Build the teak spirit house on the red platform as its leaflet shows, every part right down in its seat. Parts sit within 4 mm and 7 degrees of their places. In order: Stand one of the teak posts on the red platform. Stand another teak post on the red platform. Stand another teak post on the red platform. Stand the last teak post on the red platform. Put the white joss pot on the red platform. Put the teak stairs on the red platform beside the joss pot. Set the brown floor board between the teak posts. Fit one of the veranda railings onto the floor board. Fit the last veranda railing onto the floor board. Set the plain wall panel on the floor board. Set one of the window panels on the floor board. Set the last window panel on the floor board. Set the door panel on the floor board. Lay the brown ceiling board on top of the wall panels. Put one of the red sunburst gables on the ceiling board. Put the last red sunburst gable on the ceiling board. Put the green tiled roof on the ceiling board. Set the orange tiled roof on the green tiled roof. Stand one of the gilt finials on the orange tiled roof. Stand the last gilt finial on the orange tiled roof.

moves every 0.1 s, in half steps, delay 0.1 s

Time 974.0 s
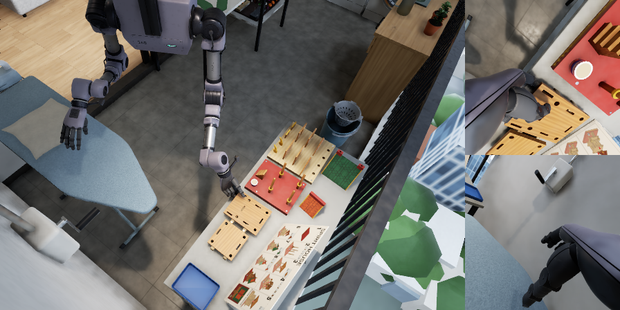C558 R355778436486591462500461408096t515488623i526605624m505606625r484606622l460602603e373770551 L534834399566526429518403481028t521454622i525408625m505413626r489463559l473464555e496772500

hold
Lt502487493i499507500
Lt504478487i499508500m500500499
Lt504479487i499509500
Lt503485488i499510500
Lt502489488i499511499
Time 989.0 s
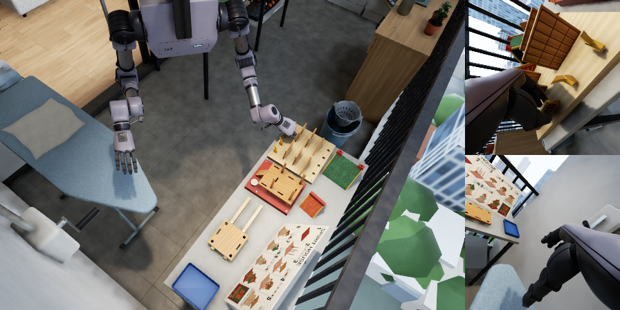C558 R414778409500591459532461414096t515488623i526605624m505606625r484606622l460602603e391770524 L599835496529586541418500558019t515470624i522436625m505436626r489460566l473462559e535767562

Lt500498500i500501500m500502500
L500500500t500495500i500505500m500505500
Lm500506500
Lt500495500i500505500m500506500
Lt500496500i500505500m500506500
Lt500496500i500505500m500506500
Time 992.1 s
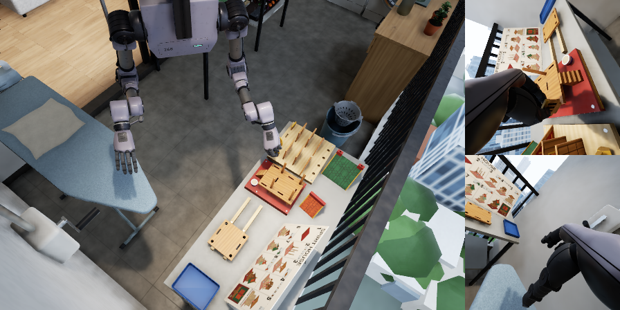C558 R414778409500591459532461414096t515488623i526605624m505606625r484606622l460602603e391770524 L571811445550586488524500597001t516462624i521445625m505446625r488457556l472460551e524773547

L475508438500538502500
L475508436500538502500
L476508434500538500500
L476510432500536500500t500490496
L478512430500530502500
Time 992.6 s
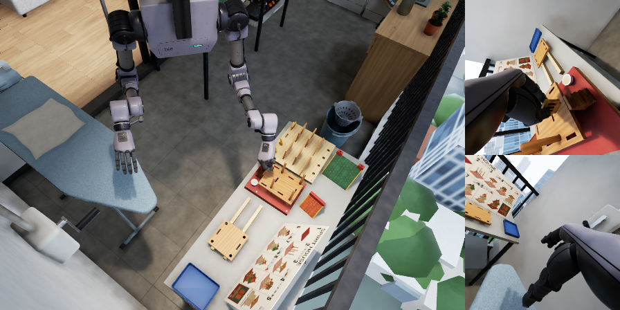C558 R414778409500591459532461414096t515488623i526605624m505606625r484606622l460602603e391770524 L564814426543586472555499583001t516462624i521445625m505446625r488457556l472460551e527773532

L478512428500522502500
L481512442
L485512465500502500500
L493508485
hold
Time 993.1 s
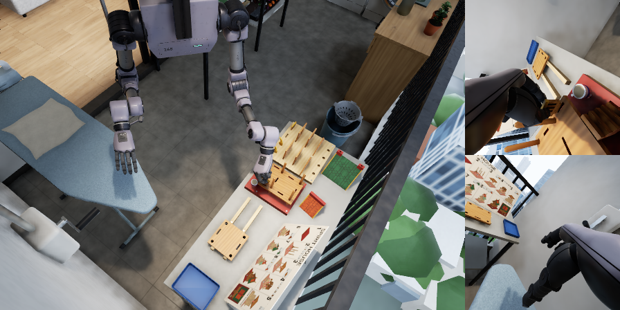C558 R414778409500591459532461414096t515488623i526605624m505606625r484606622l460602603e391770524 L560817413540586468563499577001t515462624i521445625m505446625r488457556l472460551e525772519

hold
L500500500
L500500500500502500500
L500504500496506496500
L502506500495508492500
L500508500497506494500
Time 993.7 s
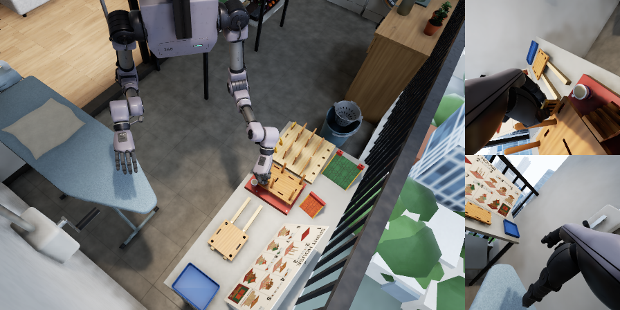C558 R414778409500591459532461414096t515488623i526605624m505606625r484606622l460602603e391770524 L560817413541585466565499576001t515462624i521445625m505446625r488457556l472460551e525772519

L500506498
L500506500
L500506500
L500508500
L500508500
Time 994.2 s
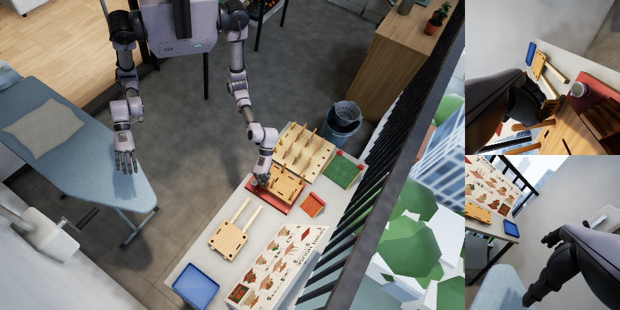C558 R414778409500591459532461414096t515488623i526605624m505606625r484606622l460602603e391770524 L560819413541584464567499575001t515462624i521445625m505446625r488457556l472460551e525772519

L500510500
L500512500
L500508500
hold
hold
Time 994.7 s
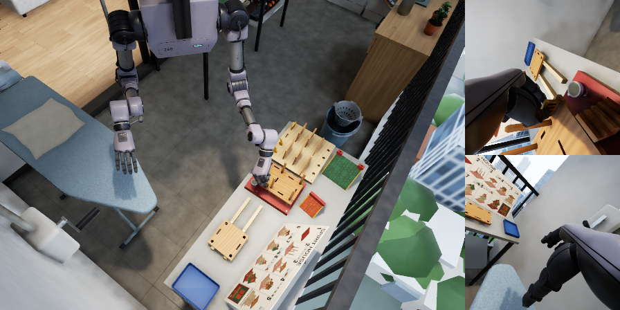C558 R414778409500591459532461414096t515488623i526605624m505606625r484606622l460602603e391770524 L560821413541584464567499575001t515462624i521445625m505446625r488457556l472460551e525772519

hold
L500502500
L498502502
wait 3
Lt501492498i500504499m500504498
L500502500t500497499i500501499m500501499
Lt500501500i500499500m500499500
hold
Lt500501500i500499500m500499500
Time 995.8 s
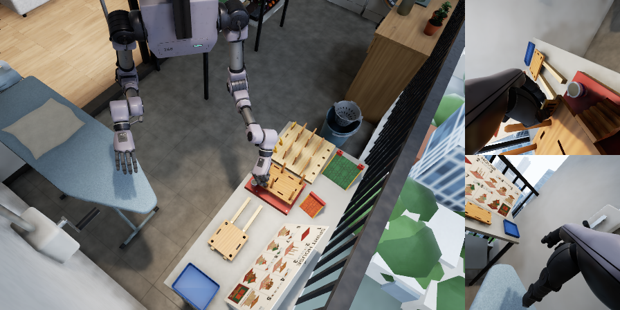C558 R414778409500591459532461414096t515488623i526605624m505606625r484606622l460602603e391770524 L560822413541584464567499575004t515463624i521444625m505445625r488457556l472460551e525772519

Li500499500m500499500
Lt500503500i500497500m500497500
Lt500506500i501494500m500492500r500501503l500501502
Lm500492500r500501505l501502505
Li500496500r500501505l501502507
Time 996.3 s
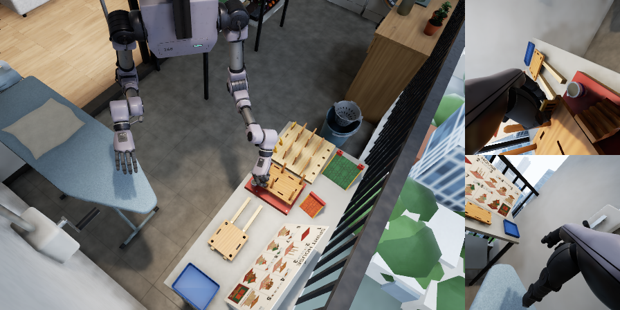C558 R414778409500591459532461414096t515488623i526605624m505606625r484606622l460602603e391770524 L560822413541584464567499575015t515469624i522439625m505438625r488458559l473461553e525772519

Li500498501r500501505l500501505
Lr500501505l500500504
L500496500r500502504
L500476500
L500452502500498500500
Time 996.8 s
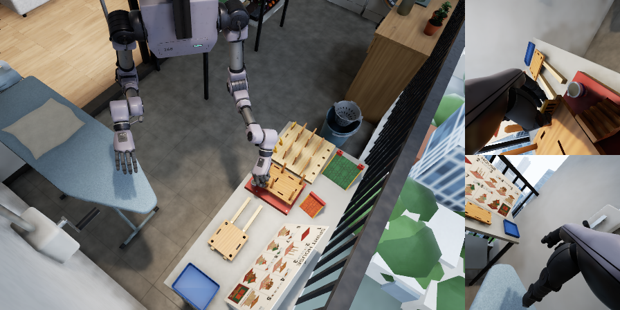C558 R414778409500591459532461414096t515488623i526605624m505606625r484606622l460602603e391770524 L560819413541584464567499575019t515470624i522437626m505436625r489460565l473462559e525772519

L499438508500488502500
L498436520500478502500
L501442540500472500500
L501450558500470500500
L501466578500468502500
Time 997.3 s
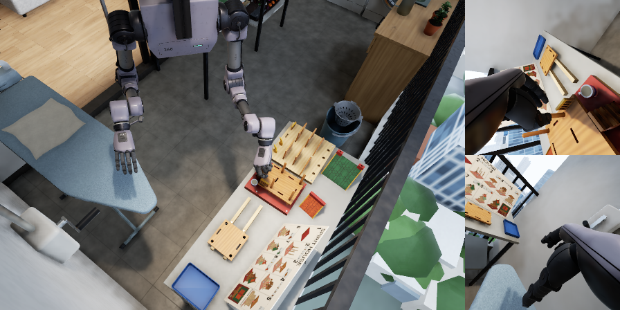C558 R414778409500591459532461414096t515488623i526605624m505606625r484606622l460602603e391770524 L560804422547584472551500586019t515470624i522437626m505436625r489460566l473462559e519774526

L502478595500464502500
L503492601500462500500
L505500603500462500500
L505508605502462502500
L505512605502462502500
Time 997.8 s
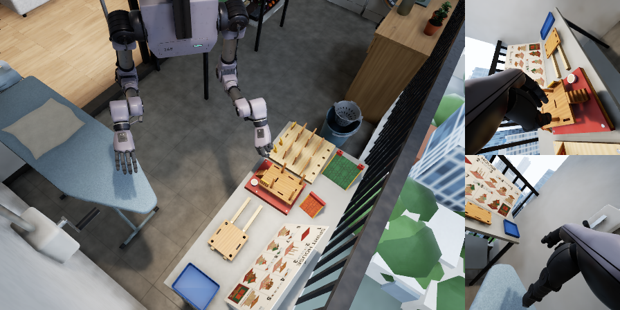C558 R414778409500591459532461414096t515488623i526605624m505606625r484606622l460602603e391770524 L561801449552585489519501598019t515470624i522437626m505436625r489460566l473462559e509773548

L507516601500462500500
L509518603500462500500
L513522602500462500500
L520524596500462500500
L530528591502462500500
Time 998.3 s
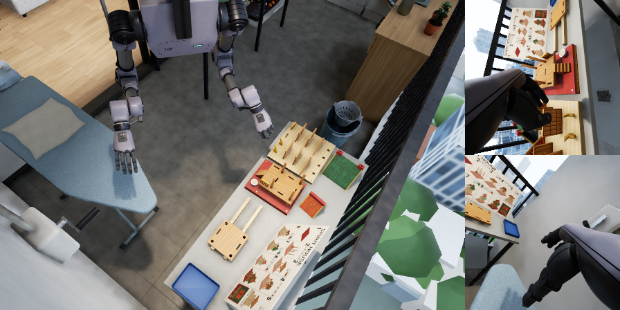C558 R414778409500591459532461414096t515488623i526605624m505606625r484606622l460602603e391770524 L565806477551586507484501599019t515470624i522437626m505436625r489460566l473462559e505765570

L541532588502462500500
L555536583500462500500
L566538572500462500500
L577536559500462502500
L584536549500462502500
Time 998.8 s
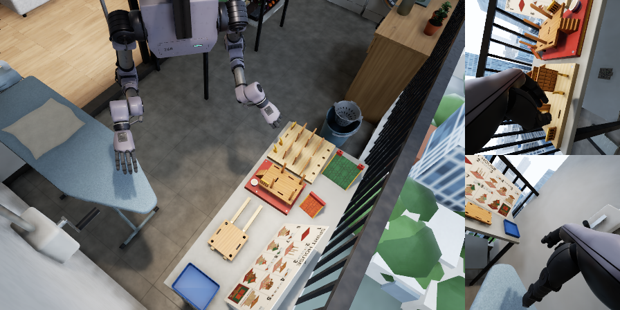C558 R414778409501591459532461414096t515488623i526605624m505606625r484606622l460602603e391770524 L580816498544586524451501587019t515470624i522437626m505436625r489460566l473462559e525758584

L591536544500462500500
L591536538500462500500
L591538534500462502500
L586540527500464502500
L565540520500470500500
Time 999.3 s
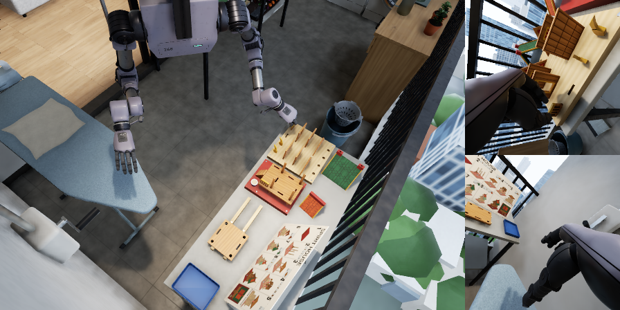C558 R414778409500591459532461414096t515488623i526605624m505606625r484606622l460602603e391770524 L604826509532587538424500565019t515470624i522437626m505436625r489460566l473462559e546755580

L539538509500480500500
L516540503
L504538500500498500500
L498524500
L498510498
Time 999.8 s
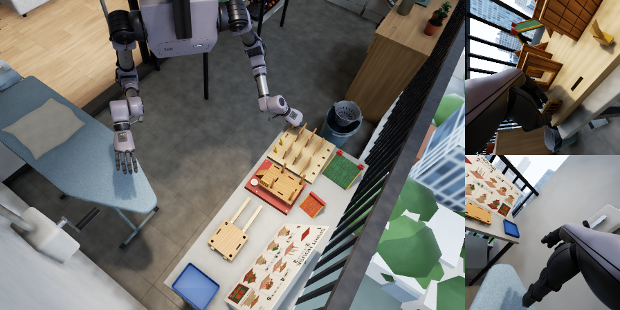C558 R414778409500591459532461414096t515488623i526605624m505606625r484606622l460602603e391770524 L609835511529587541419500558019t515470624i522437626m505436625r489460566l473462559e546759573

hold
hold
Lt500499501i500503500m500502500
Lt500496501i499506500m500505500
Li499506500m500505500
Lt500494500i499506500m500505500
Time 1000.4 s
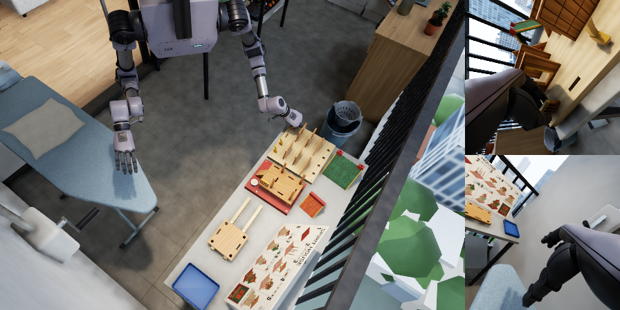C558 R414778409500591459532461414096t515488623i526605624m505606625r484606622l460602603e391770524 L609835511529587541419500558014t515468625i522440626m505439626r489460566l473462559e545759573

Lt500493500i499507500m500505500
Lt500493500i499507500m500505500
Lt500494499i500504499m500506499
Li500505499m500501500
Lt501491497i499506498m500502499
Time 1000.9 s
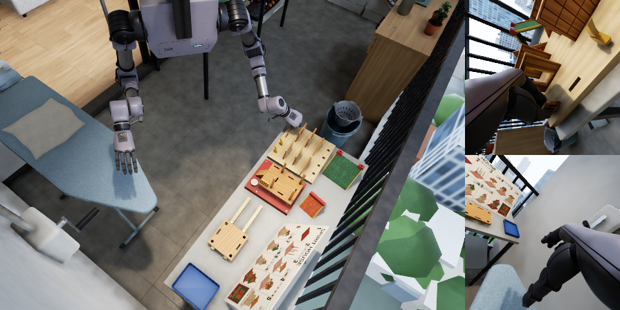C558 R414778409500591459532461414096t515488623i526605624m505606625r484606622l460602603e391770524 L609835510529587540419500558003t514463626i521446626m505445626r489460566l473462559e545759573

Lt502486496i499509497m500504498r500500498l500500498
L500498502t502485495i499510496m500506497r500500497
L500480500500502500500l500500497
L496462498500508500500r500500497
L487450489500520500500r500500497l500500498
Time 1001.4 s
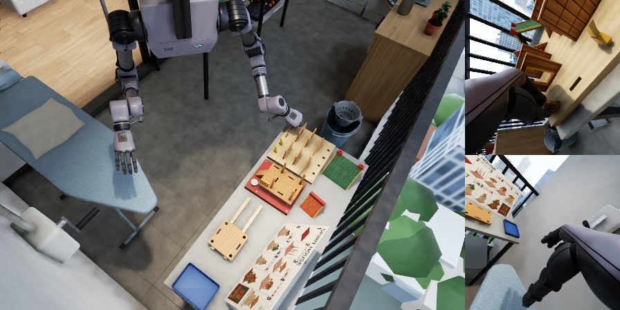C558 R414778409500591459532461414096t515488623i526605624m505606625r484606622l460602603e391770524 L609832510530587540419500559001t514462625i521446626m505445626r489460563l473462557e547757576

L474444478502534500500
L457446458500544500500r500500497l500500498
L447450441500550500500
L440460433500554502500r500499497l500499498
L438468424500556502500
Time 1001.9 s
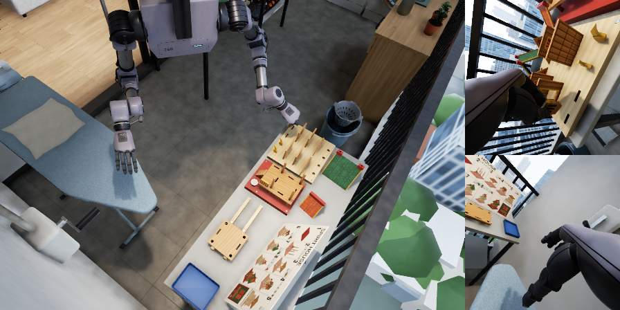C558 R414778409500591459532461414096t515488623i526605624m505606625r484606622l460602603e391770524 L600818500543586527447500585001t514462625i521446626m505445626r489460559l473462554e547752583

L445478421500554500500l500499498
L447484415498554500500r500499499l500499498
L452488410498556502500
L460494408500556502500
L466498405500556502500r500498499l500499499
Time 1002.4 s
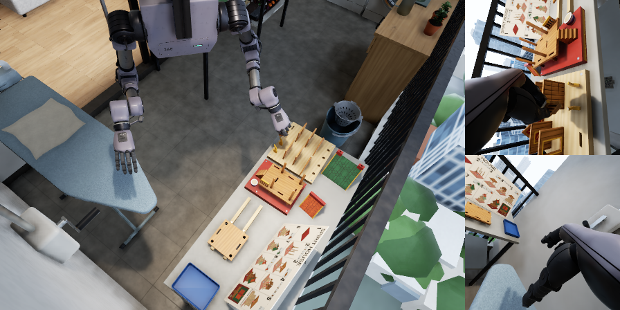C558 R414778409500591459532461414096t515488623i526605624m505606625r484606622l460602603e391770524 L585813477550586503495499600001t514462625i521446626m505445626r488459556l472461551e540760575

L472502405500554502500
L478506402500556502500
L482510402500556502500
L488510405498554502500
L491510415500548502500
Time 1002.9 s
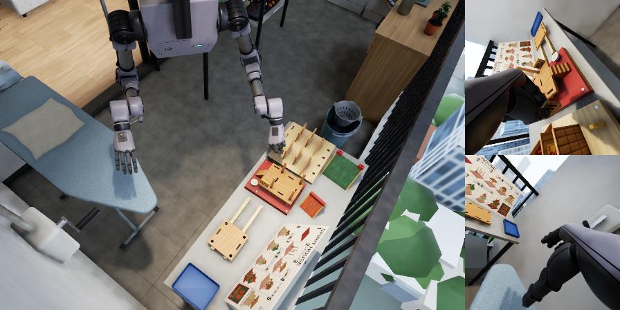C558 R414778409500591459532461414096t515488623i526605624m505606625r484606622l460602603e391770524 L579815450546586478545499589001t514462625i521446626m505445626r488457555l472460551e543767555

L495512437500534502500
L497512464500520502500
L499510484500510502500
hold
hold
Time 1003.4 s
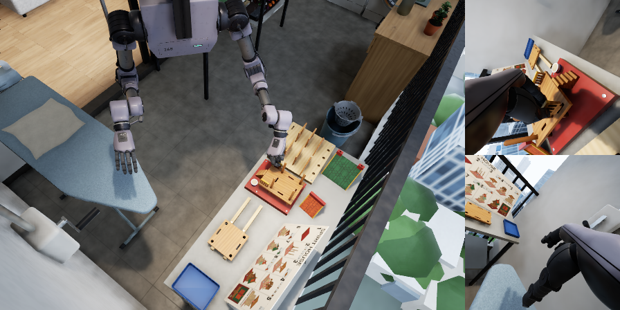C558 R414778409500591459532461414096t515488623i526605624m505606625r484606622l460602603e391770524 L577817438539586468564500577001t514462625i521446626m505445626r488457555l472460551e546768544

hold
L498504502496492504500
L498506500494486505500
L498506502496490504500
L500504500498496500500
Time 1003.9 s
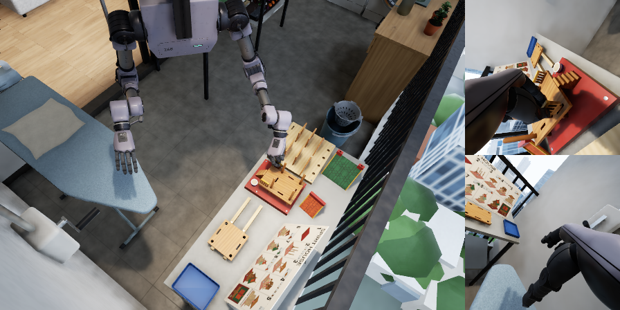C558 R414778409500591459532461414096t515488623i526605624m505606625r484606622l460602603e391770524 L577818438538587468559504581001t514462625i521446626m505445626r488457555l472460551e545768546

L500504500
L500506500
L500508500
L500510498
L500512500
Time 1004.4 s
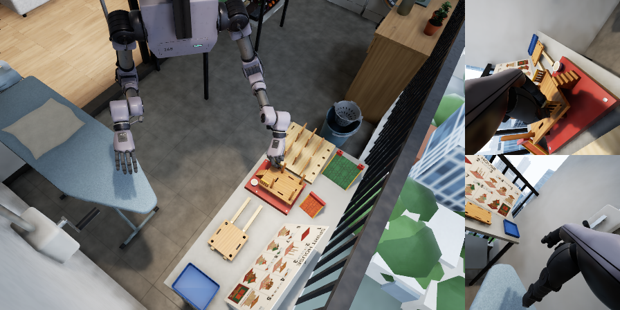C558 R414778409500591459532461414096t515488623i526605624m505606625r484606622l460602603e391770524 L577820438539586468559504581001t514462625i521446626m505445626r488457555l472460551e544769545

L500512500
L500508500
hold
hold
hold
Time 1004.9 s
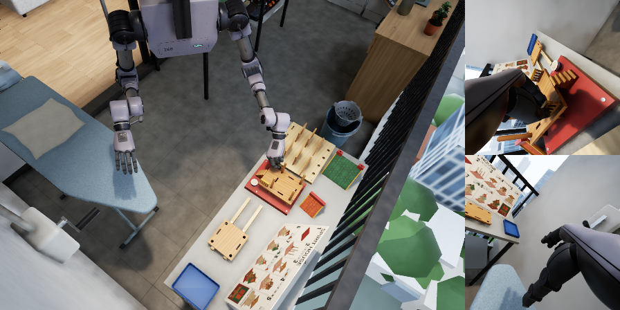C558 R414778409500591459532461414096t515488623i526605624m505606625r484606622l460602603e391770524 L577821438539586468559504581001t514462625i521446626m505445625r488457555l472460551e543769545

Lt502490497i499506498m500504498
Lt501497499i500502499m500501499
Lt500501500i500499500m500499500
hold
Li500499500m500499500
Lt500501500i500499500m500499500
Lt500503500i500497500m500496500
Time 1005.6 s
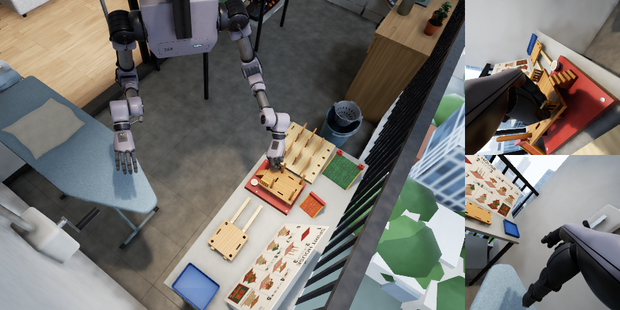C558 R414778409500591459532461414096t515488623i526605624m505606625r484606622l460602603e391770524 L577822438539586468559504581005t514464625i521444626m505444625r488457555l472460551e543769545

Lt501506499i501491500m500493500r500502503l500501503
Lt501507499i501491499m500492500r500501505l500501504
Lt501504499i501494499m500495500r500501505l500501504
Lr500501506l500501505
Lr500501505
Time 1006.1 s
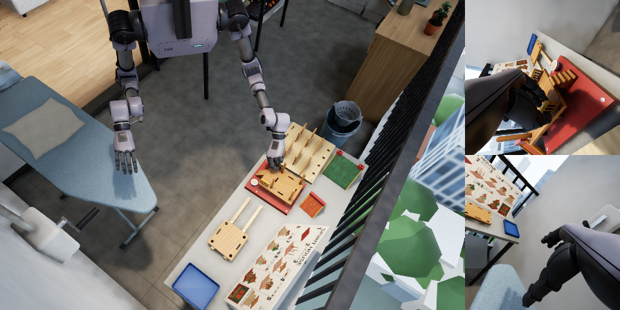C558 R414778409500591459532461414096t515488623i526605624m505606625r484606622l460602603e391770524 L577822438539586468559504581020t515470624i522436625m505436625r488458561l473461555e543769545

L500494500m500501500r500501504l500501504
L500474500r500501503l500501502
L500454502500494502500
L497446510499476510500
L496444522499458516500
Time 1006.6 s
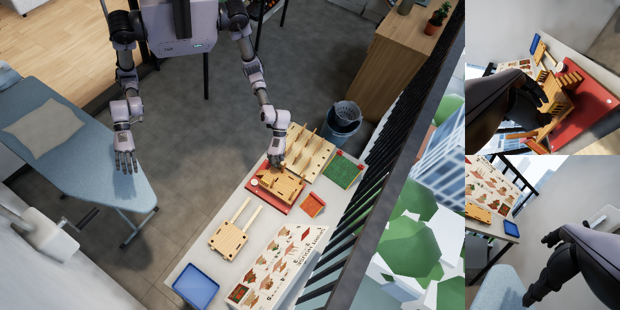C558 R414778409500591459532461414096t515488623i526605624m505606625r484606622l460602603e391770524 L577813438539587470552506585019t515470624i522436625m505436625r489460566l473462559e544768547

L495446536498448520500
L498452544498444522500
L504458552498442522500
L511466557498442522500
L523482560498444520500
